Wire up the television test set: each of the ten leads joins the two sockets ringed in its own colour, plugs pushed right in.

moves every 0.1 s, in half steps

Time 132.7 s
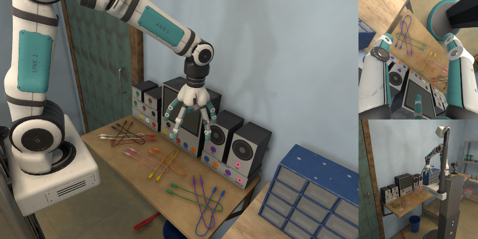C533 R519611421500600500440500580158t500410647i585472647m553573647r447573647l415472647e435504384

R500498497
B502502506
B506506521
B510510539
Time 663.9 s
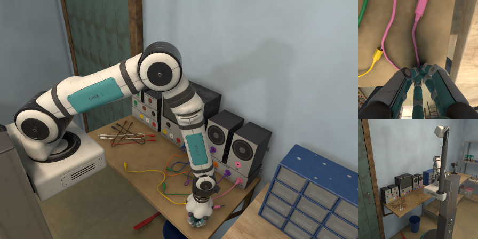C533 R532706388500600500481500402000t500494647i511499647m504506650r493507649l490497651e493549388

R499498499
hold
hold
hold
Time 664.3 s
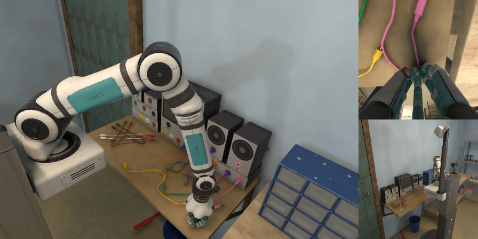C533 R533706388500600500481500402000t500494647i511499647m504506650r493507649l490497651e493549388

R497500500t500512492i483503490m489483487r513484487l523507486
R497502500t500499496i495499495m498496493r505495493l508502492
Rt500485500i508494499m508510497r495509497l489496497
Rt500481500i513493500m511515498r491514498l482494498
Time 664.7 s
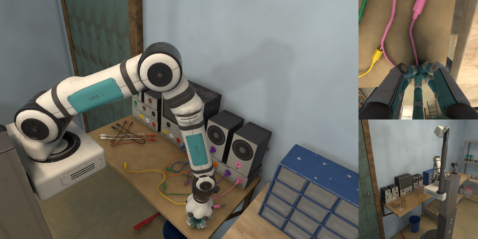C533 R533706388500600500481500402009t500487646i516495646m507509646r492510646l487495649e493549388

R499498499t500480500i513494501m511516499r490514500l483495496
R499494499m506509501r494509501l490497498
R497484500t500497500i503499501l497499499
R497476500
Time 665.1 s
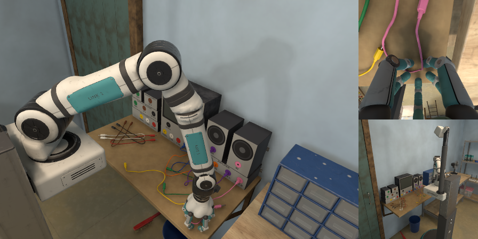C533 R533704388501600500481500402038t500472646i526491647m515521647r485521646l474492646e493548388

R497462500t500502500
R496448499
R497442500t500501500
R497446500
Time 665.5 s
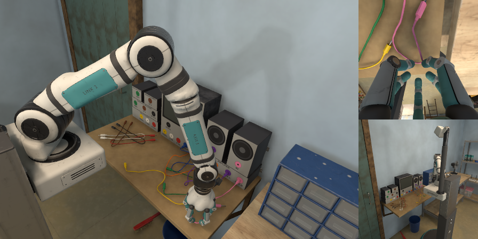C533 R532693388501600500481500402037t500474646i525491647m515521647r485521646l475492647e488540388

R497466500
hold
hold
hold
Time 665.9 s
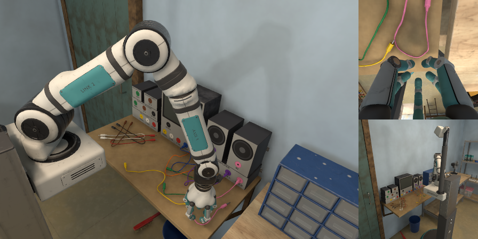C533 R533691388500600500481500402037t500474646i525492647m515521647r485521646l475492647e486537388

hold
R503498503501498499500t500501500i498501500m498498500r501499500l502501500
R511498512501494496500t500505500i495502500m497495500r503496500l505502500
R525500526499484487500t500508500i495502500m497495500r505493500l508503500
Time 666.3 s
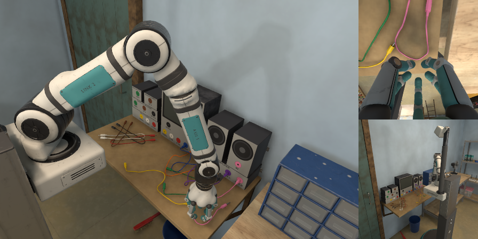C533 R535691390503600500484501401031t500477647i522493647m514519647r486519647l477493647e486538388

R540500536499472476500t500505500i494502500m496495500r503496500l505501500
R547502538498464469500t500505500i494502500m496495500r503496500l505502500
R542502529496460465500t500502499i496501498m497497498r502497498l503501498
R527502519499470473500t500509496i488504493m492489493r507489494l513504494
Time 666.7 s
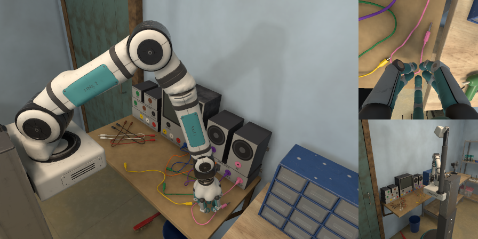C533 R545692397525597502511499401018t500483646i516495646m509513646r490514646l483495646e486538393

R513500507499486484500t500502500i498501500m499499500r501498500l502501500
R507500502499492490500t500504498i494502497m496494497r503496497l506502497
R506500500497492491500t500509495i486505492m491488491r508489492l513504492
R504500501499492493500t500499501i501500501m501501501r499501501l499499501
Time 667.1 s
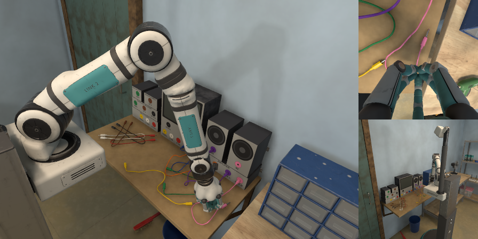C533 R547692398532595502518496402005t500489643i509497643m505508643r493508643l491497643e487539393

R504500504502492493500t500498501i501500501m501501501r499501501l499500501
R507500504502492493500
R507500502503492492500t500498501i503499502m502503502r499502502l496499502
R511502500504490490500
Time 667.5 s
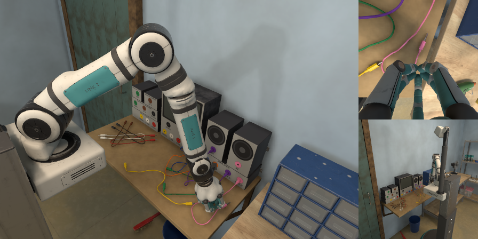C533 R550692399537593506524496403012t500485645i513496646m508511646r491511645l487496645e487540393

R511504503509490492500r499502502l497499502
R510504504513490493500
R510506504514490495500i501500500m501501500
R511508503517490498500
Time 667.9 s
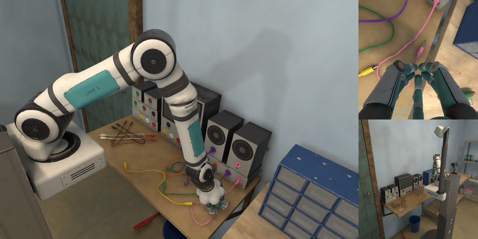C533 R553694400541590517531504405015t500484646i514495647m509513647r491513647l485495647e489542389

R511510506517488500500
R508512506514490503500
R507512504511492503500
R503508503
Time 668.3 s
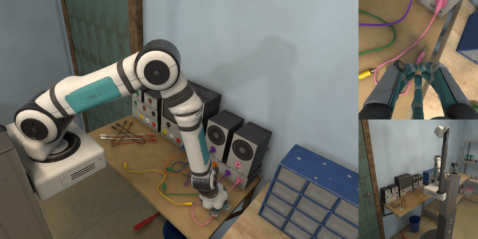C533 R555697402537588529538514408016t500484646i515495646m509513647r491513647l485495647e492547385

R501502501503498500500
hold
hold
hold
R497498500
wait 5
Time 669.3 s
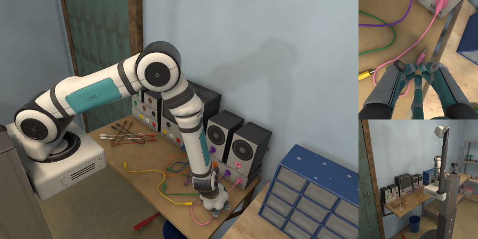C533 R555697402537588530538515409016t500484646i515495646m509513647r491513647l485495647e493548385

R503500506504500496500
R510502513507500490500
R514502514510500487500
R517502514510502485500
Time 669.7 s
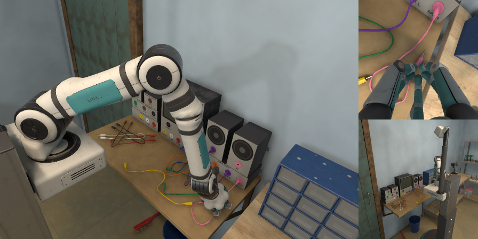C533 R557698405542584534539517409016t500484646i515495646m509513647r491513647l485495647e494550385

R517506514510502485500
R515508516512502486500
R514508514510502487500
R511510512509500489500
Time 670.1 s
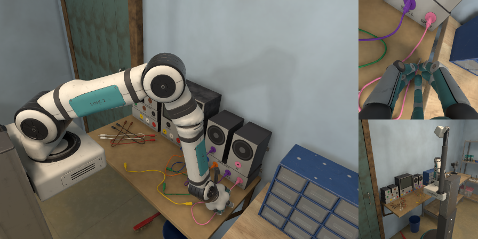C533 R562700408551577539539520410016t500484646i515495646m509513647r491513647l485495647e496555385

R507512507506500492500
R503514503503500494500
R499514501
R497514500
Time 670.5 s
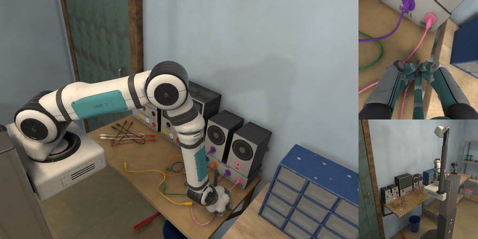C533 R563703409554573542540521411016t500484646i515495646m509513647r491513647l485495647e498560384

R499514499
R497516500l499502500
R497514500r497498500
R499512501l497504501
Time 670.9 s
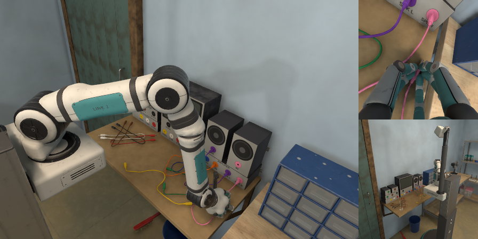C533 R563705409554573542540521411015t500484646i515495646m510513647r495513645l488492645e499563384

R499510501r494499502l496504502
Rl495505502
Rr492499503l494505502
Rl494506502
Rr491499502l493506502
R496510501r490499502l493507503
hold
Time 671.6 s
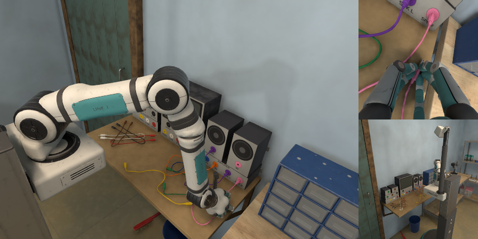C533 R563706409554573542540521411016t500484646i515495646m510513647r495514646l488492645e499563384

R497512500r489498503l492508503
Rr488498503
Rr487498503l491509503
Rl491510503
Rr486498503l490510503
Rr485498503l490511503
Rr484498503l489511503
R497506503r484497503l489512503
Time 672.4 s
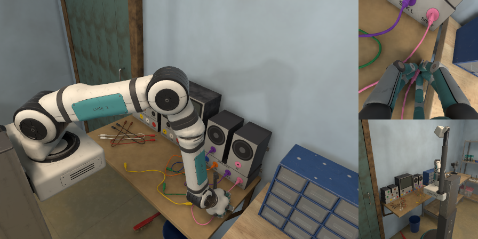C533 R563706409554573542540521411016t500484646i515495646m510513647r494514646l487492646e499563384

R496498501r483497503
R496490501l490513502
R494482500r486495501l492513500
R491466503
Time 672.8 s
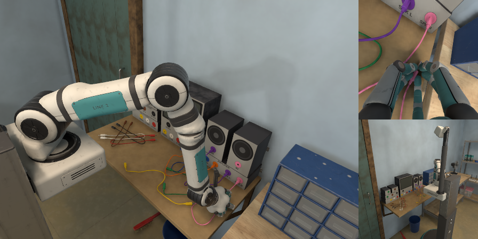C533 R563703410554573542540521411021t500484646i515495646m510513647r484517650l478496650e498560385

R493450507500496500500r493492498l500511498
R497432523501492499500r497489496l505511496
R498424538501490499500r500487495l508511495
R500424550501488499500r502486494l510511494
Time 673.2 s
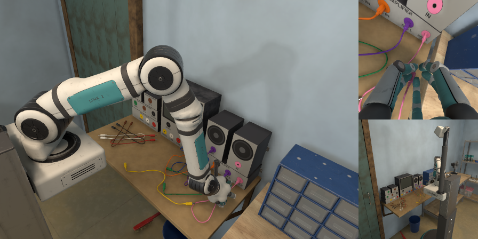C533 R563690415552573544545521413024t500484646i515495646m510513647r480518651l473497650e493549387

R505432557501486499500r503485493l512511493
R516442563500488500500r505484493l513510493
R524456563500490500500r506484493l514510493
R527476554501492499500r506484492l514509492
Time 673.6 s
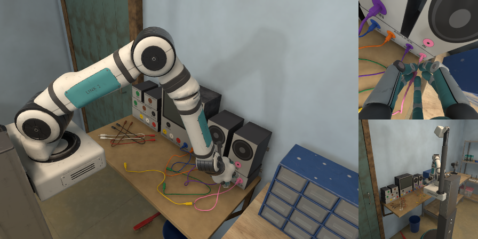C533 R566677428548573549552521417020t500484646i515495646m510513647r486517649l479496649e488542393

R526490542r505484492l514509492
R518496524500498500500r503484492
R510498510r501484493l511511493
hold
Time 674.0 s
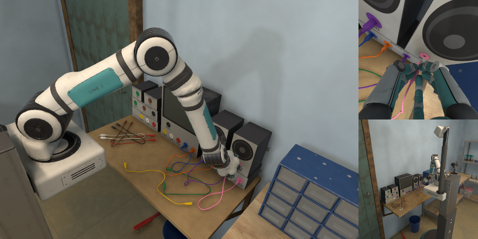C533 R571676435547572550554521419016t500484646i515495646m510513647r492514646l485493647e489543397

hold
R497498500r499485494l508513494
Rr498485494
Rl508514494
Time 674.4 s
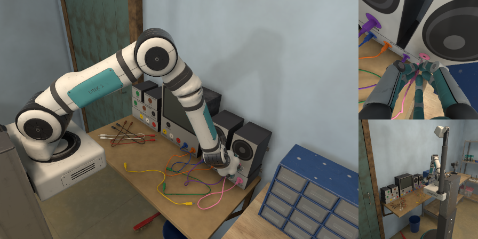C533 R571676435547572550554521419016t500484646i515495646m510513647r493514646l486493646e489543397

Rr497484495l507514494
hold
Rr497484494l507515493
Rr496484494
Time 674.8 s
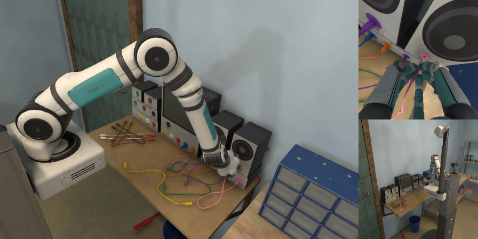C533 R571676435547572550554521419016t500484646i515495646m510513647r493514647l486493647e489543397

hold
Rl507516493
Rr495483493
R497498500501500499500l507517493
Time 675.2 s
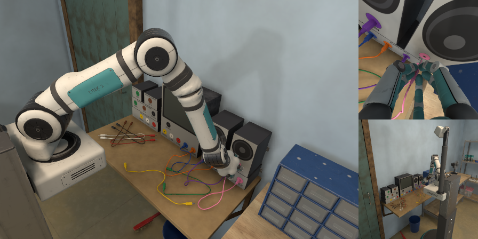C533 R571676435547572550554521419016t500484646i515495646m510513647r492514647l486493647e489543397

R501498501503502497500
R506498503503502497500r495483493l507517493
R507498507l507517493
R505498509r495482493
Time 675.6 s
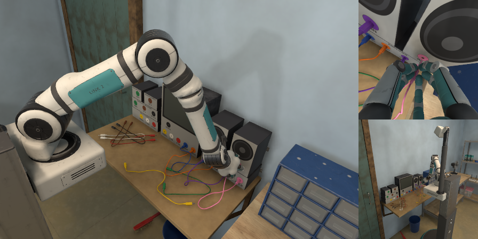C533 R572676436549571551554522418017t500484646i515495646m510513647r492514647l485494647e490544397

R504498507r495482493l507517493
R504496504
R504496504r495482492l507518492
R504498504r494481492
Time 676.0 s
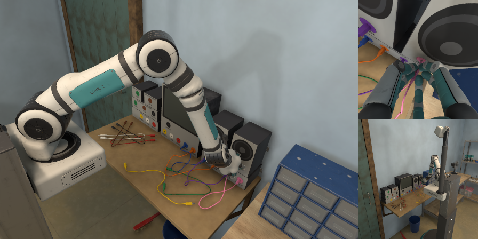C533 R573676437549571551554522418017t500484646i515495646m510513647r491514647l485494647e490545398

hold
Rl508518492
R497498500
Rr495480492
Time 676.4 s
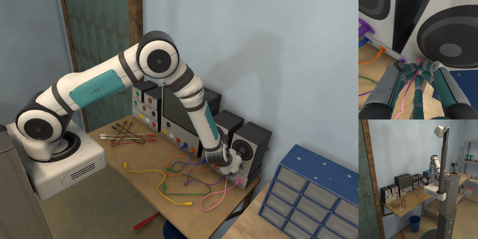C533 R574676438549571551554522418017t500484646i515495646m510513647r491514647l484494647e490545398

hold
Rl509519491
hold
Rr495479491
hold
R499496499l510519491
R499494499r496479491
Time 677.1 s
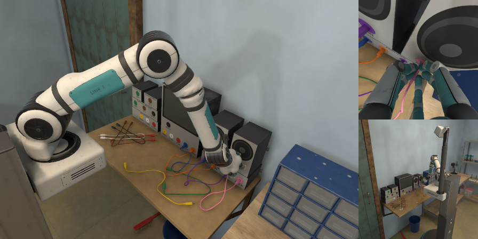C533 R574676438549571551554522418017t500484646i515495646m510513647r490514647l484494647e490545398

R499494501l510520490
R501496504r496478491
R504496507
R505496509r496478490l511520490
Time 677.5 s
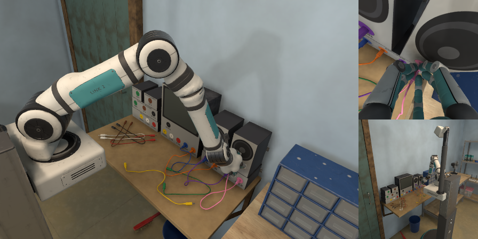C533 R575676439549571551554522418017t500484646i515495646m510513647r490514647l484494647e490545399

R506496506r496477490
R507496507l511520489
Rl512520489
Rr497477489
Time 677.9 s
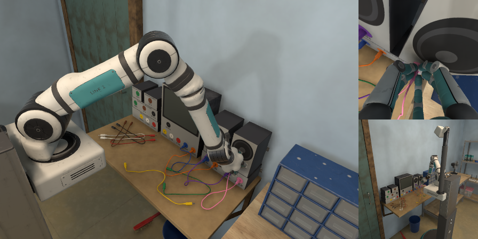C533 R576675440549571551554522418017t500484646i514495646m510513647r490514647l483494647e490546399

hold
Rr497476489l513521489
Rl513521488
Ri501500501l514521488
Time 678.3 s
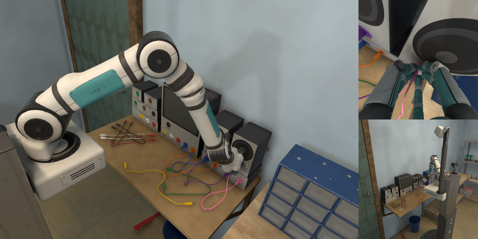C533 R576675440549571551554522418017t500484646i514495646m510513647r490514647l483494647e490546399

Rr498476488
Ri502500501l514521487
R499498501503500497500t500501500i499500500m499499500r499486494l508512494
R497500500510500490500t500504500i495501500m497496500r500495498l504504498
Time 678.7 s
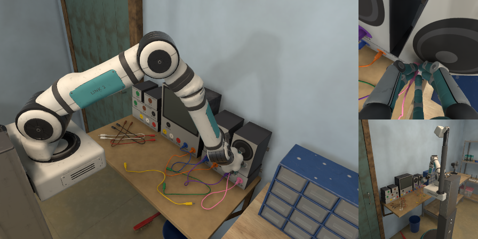C533 R576675440550569552554522419017t500485646i514496647m509513647r490514647l483494647e490546399

R496500499519498482500t500498501i503499500m501502500r499498499l500502499
R494498494525498476500t500493501i507498500m504505500r496501499l497501499
R494498494527500474500t500489500i511496500m506509500r493504498l492500498
R494498494523500478500t500489500i512496500m507510500r491507498l489499498
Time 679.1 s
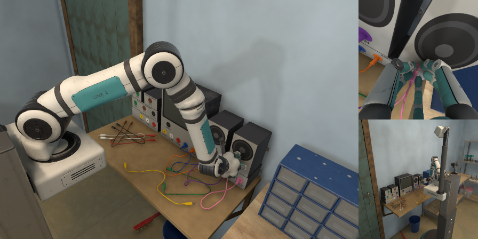C533 R575675439560550563559527424028t500477647i520493647m512517647r487518646l479493646e494551396

R494496494517500483500r491508498l489499498
R494494497510500490500r494506500l490499499
R496496499504500496500r500502501l497499501
R494494497r502500502l501499502
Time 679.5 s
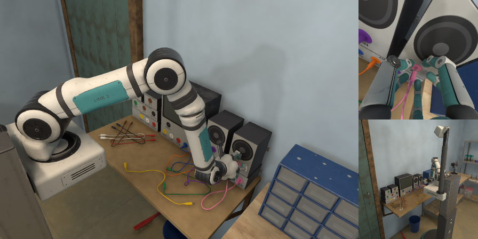C533 R575674439562542566560528425042t500472647i527491646m517523646r481524646l469492645e495554394

R492496494r503499501l503499502
R492498491
R492504491l502500500
R493510496
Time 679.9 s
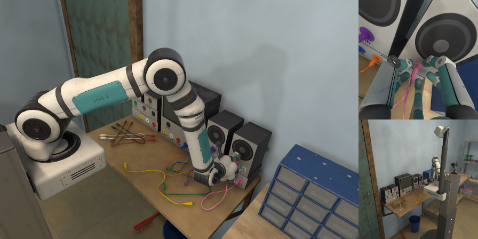C533 R574675437562542566560528425041t500472647i527491646m517523647r483523646l472491647e495554393

R496516499
R497518500
R497516500t500502500i499501500m499499500r501499500l502500500
R497508500t500503499i497501499m498497499r502498499l504501499
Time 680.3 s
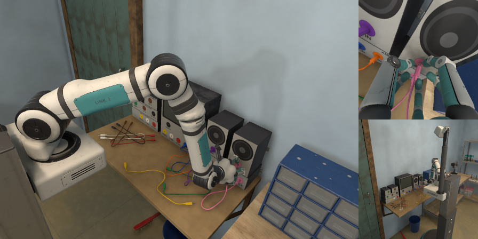C533 R574679437562542566560528425040t500473647i527491646m516523646r483523646l473491647e497558393

R497504500t500509496i488504495m493490495r507490495l512504495
R499500501t500503500i498501500m499498500r501498500l502501500
Rt500501501i498500501m499499501r501498501l501500501
Rt500501500i499500500m499499500r500499500l501500500
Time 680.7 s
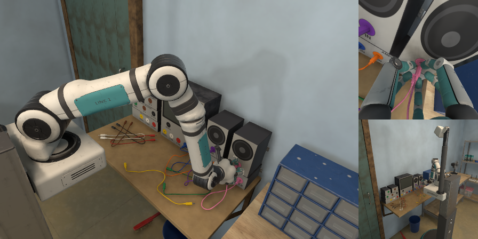C533 R574679438562542566560528425031t500477646i522493646m514519646r486519646l478493646e497558393

Rt500511495i485505493m491488493r509488493l515505493
Rt500502501i500500501m500499501r500500501l501500501
Rt500501502i501500503m501500503r500501503l500500503
Rt500499503i503499504m502503504r495507504l492498504
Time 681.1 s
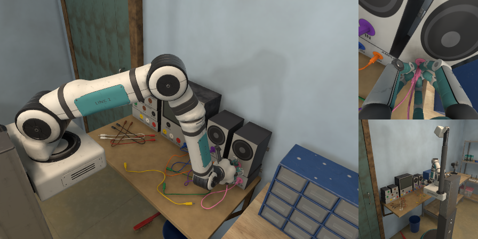C533 R574679438562542566560528425023t500481646i518494646m512515646r488517646l482494646e497558393

Rt500504500i498501501m499499501
Rt500505500i496501500m497497500
Rt500505500i496501500m497496500
Rt500504500i496501500m497496500
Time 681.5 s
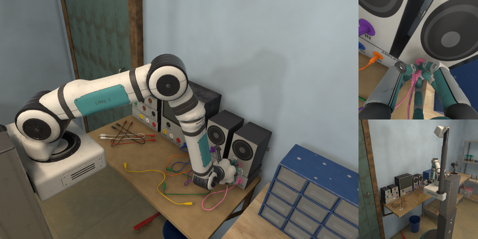C533 R574679438562542566560528425020t500487647i515495647m509513647r486520647l478493647e497558393

Rt500505500i495502500m497496500
Rt500505500i495502500m497496500
Rt500499500i495502500m500499500
Ri494502500
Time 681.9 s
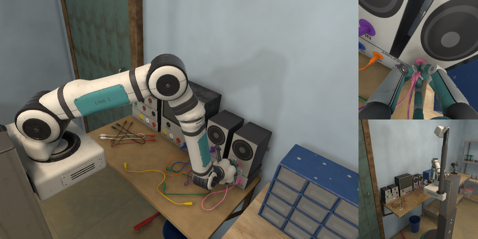C533 R574679438562542566560528425018t500488647i511497648m508511648r486520647l478493647e497558393

R500500500t500499499i492502501m500500499
Rt500512494i486504490m491487491r508489493l514504493
Rt500517491i479507483m487481486r512483489l521507488
Rt500512494i485505487m491487491r508489494l514504493
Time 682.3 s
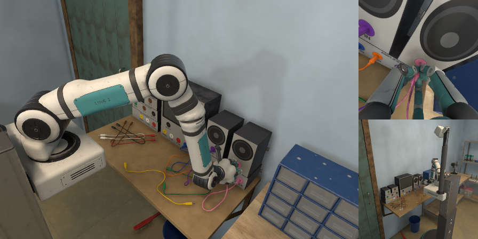C533 R574679438562541566561528425009t500491646i509498647m505509645r490515643l485495644e497558393

Rt500511494i484504488m492486491
Rt500512493i483505488m491485489r505491495l510504494
Ri482505487m490484488r506490494l511505493
Rt500514492i481505486m490483487l512506493
Rt500514491i480506485m489482487r507489493l513506492
Rt500515491i479506485m489481486r508488492l514506492
R501502504t500516490i478506483m488480485r509487491l515506491
R505502509t500517489i477506482m488479483r509486490l516507490
R508500511i476507481m487478482l516507489
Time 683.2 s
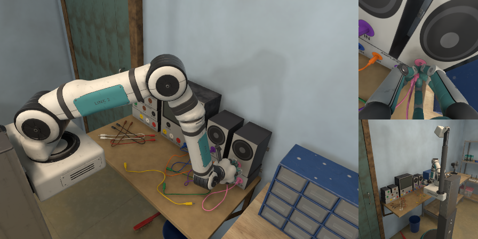C533 R574679438562541566560528425008t500492645i508498646m504509645r490514643l485495644e497558394

R511502514t500518488m487477481r510485489l517508488
R514502517t500519488i475507480r511484489l518508488
R517502520i474507479m486477481r512482487l521507486
R519502523t500519487i473508478m485477480r512482486l522508485
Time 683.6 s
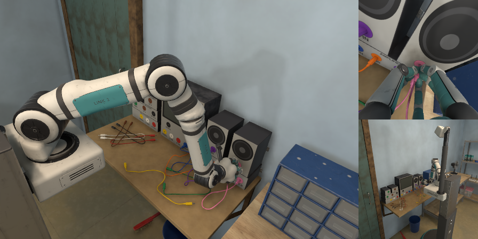C533 R575679439562542566560528425007t500492645i508499646m504509645r490514643l485495644e497559394

R521502524t500520486i472508477m485476479r513481485l522508484
R522504526t500521485i471508475m484475477r514480484l523509483
R517504520
Rt500522485i470508474m484473476r515479483l524509482
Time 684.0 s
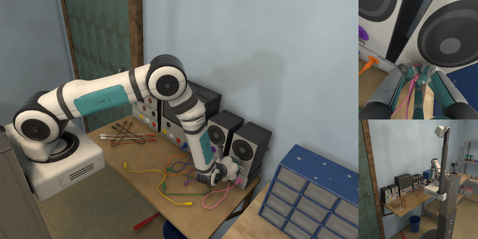C533 R577678441562542566560528425007t500492645i508499646m504509645r491514643l486494643e497559396

R517504517t500522484i469508473m483473475r515478482l525509481
Rt500523483i468508471m483472473r516477480l526510479
hold
R514504517
R510504513
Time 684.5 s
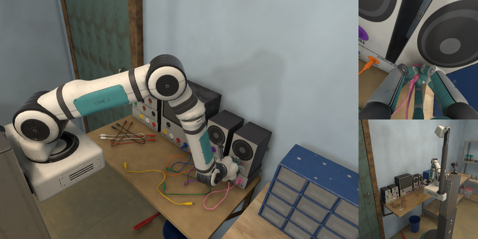C533 R577678441562542566560528425007t500493645i507499645m503509644r491514643l486494643e497559396

R507504510t500518488i475507480m487478482r512482487l520508486
R504504507t500506496i491502494m495492495r504493496l507503496
R503504506t500499500i500499500m500499500r500499500l499500500
R501504504m500500499r499500500
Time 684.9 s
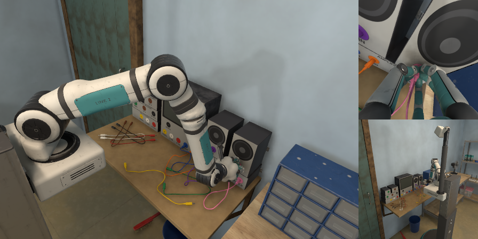C533 R576678441562541566560528425010t500490645i510499647m505510645r490515644l485493643e497559395

R500504503i500500499m500500499
R499504501t500500499m500500499r500501500l500500499
R497502500t500498500i501500499m501502500r498502500l497500500
R496498499t500490500i507497500m505507501r494507501l491498502
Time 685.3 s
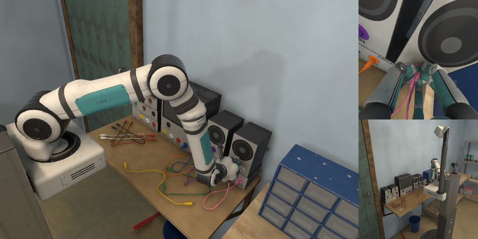C533 R576679441562542566560528425014t500488645i512498646m506512645r489517644l483493643e497559395

R493494496t500483500i513494500m509511501r491511502l485497503
R492486494t500484501i516493500m510511501r491511502l486497503
R489480491t500491501i511495501m507506501r494507502
R486470488499500501500t500498501l496499501
